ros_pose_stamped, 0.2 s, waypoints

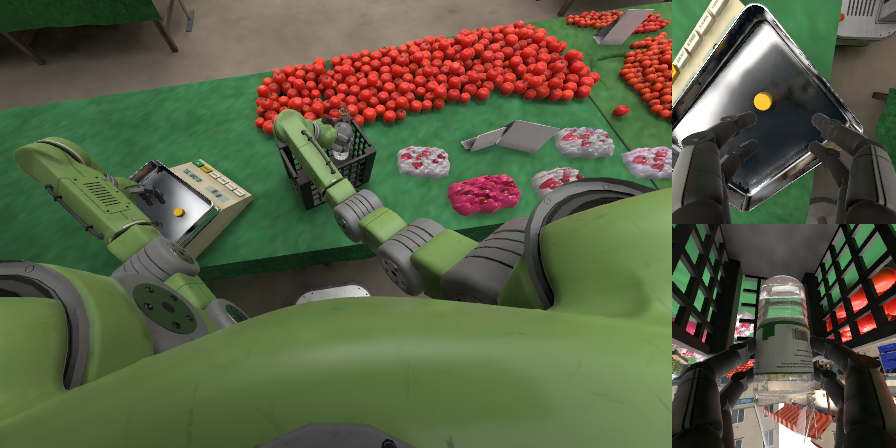R 661 -115 914, 40 -64 -65, 85 53 1, 52, tips 18 -34 146, 18 33 146, -18 32 146, -18 -34 146. L 445 492 925, 1 0 -100, -100 -1 -1, 61, tips 18 38 147, 18 -39 146, -18 -38 147, -18 38 147. Camera 91 -7 1540, 36 -6 -93, -15 -99 0
right_pose: {position: {x: 0.6612, y: -0.1145, z: 0.9140}, orientation: {x: 0.443, y: 0.793, z: -0.200, w: 0.366}}
right_gripper: {position: 0.0516}
right_thumb: {thumb_x: 0.0182, thumb_y: -0.0343, thumb_z: 0.1459}
right_index: {index_x: 0.0184, index_y: 0.0333, index_z: 0.1462}
right_middle: {middle_x: -0.0184, middle_y: 0.0322, middle_z: 0.1461}
right_ring: {ring_x: -0.0184, ring_y: -0.0340, ring_z: 0.1461}
left_pose: {position: {x: 0.4454, y: 0.4923, z: 0.9254}, orientation: {x: -0.709, y: 0.705, z: -0.004, w: 0.006}}
left_gripper: {position: 0.0610}
left_thumb: {thumb_x: 0.0184, thumb_y: 0.0385, thumb_z: 0.1467}
left_index: {index_x: 0.0184, index_y: -0.0385, index_z: 0.1464}
left_middle: {middle_x: -0.0184, middle_y: -0.0379, middle_z: 0.1465}
left_ring: {ring_x: -0.0184, ring_y: 0.0384, ring_z: 0.1468}

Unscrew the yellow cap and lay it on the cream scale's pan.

right_pose: {position: {x: 0.6607, y: -0.1132, z: 0.8706}, orientation: {x: 0.442, y: 0.795, z: -0.197, w: 0.367}}
right_gripper: {position: 0.0371}
right_thumb: {thumb_x: 0.0185, thumb_y: 0.0012, thumb_z: 0.1322}
right_index: {index_x: 0.0194, index_y: -0.0157, index_z: 0.1221}
right_middle: {middle_x: -0.0174, middle_y: -0.0158, middle_z: 0.1221}
right_ring: {ring_x: -0.0174, ring_y: 0.0160, ring_z: 0.1231}
left_pose: {position: {x: 0.4216, y: 0.4900, z: 0.9456}, orientation: {x: -0.709, y: 0.705, z: -0.003, w: 0.001}}
left_gripper: {position: 0.0604}
left_index: {index_x: 0.0184, index_y: -0.0388, index_z: 0.1461}
left_middle: {middle_x: -0.0184, middle_y: -0.0382, middle_z: 0.1466}
left_ring: {ring_x: -0.0184, ring_y: 0.0388, ring_z: 0.1467}
